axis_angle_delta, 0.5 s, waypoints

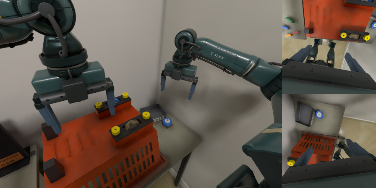R 432 -380 365, 0 0 -100, -87 -49 0, 110. L 351 -25 449, 0 0 -100, 0 -100 0, 110. Base. Camera 107 -41 659, 73 -38 -57, -46 -89 0

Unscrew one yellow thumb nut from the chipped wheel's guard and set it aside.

right position: 0.0 0.0 0.0; rotation: 0.63 -0.24 0.73 0.1
left position: 2.6 -4.0 -4.4; rotation: 0.00 0.00 -1.00 33.4; gripper: 7.0
base: 0.0 0.0 0.0
